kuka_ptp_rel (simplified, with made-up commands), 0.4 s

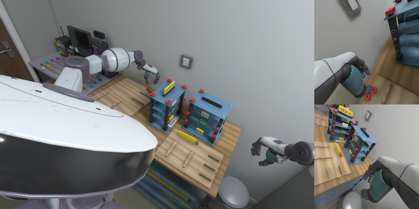R joints 119 59 -111 101 99 -40 -10, 731 -244 196, 1 0 -100, 67 74 1, 31, tips 22 32 153, 33 84 154, 9 83 154. L joints 100 61 -95 56 118 -49 -43, 827 615 125, -1 0 -100, -90 45 0, 34, tips 22 -31 153, 34 -85 154, 9 -85 154. Torso joints 513. Base. Camera 68 -180 890, 54 51 -67, 72 -69 5

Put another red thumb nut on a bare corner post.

R: PTP_REL {A1 -0.07, A2 0.08, A3 -0.04, A4 0.07, A5 -0.02, A6 0.07, A7 -0.02}
R: GRIP(30.7)
L: PTP_REL {A1 -4.17, A2 -1.73, A3 0.04, A4 -3.90, A5 1.63, A6 3.76, A7 -0.46}
L: GRIP(33.4)
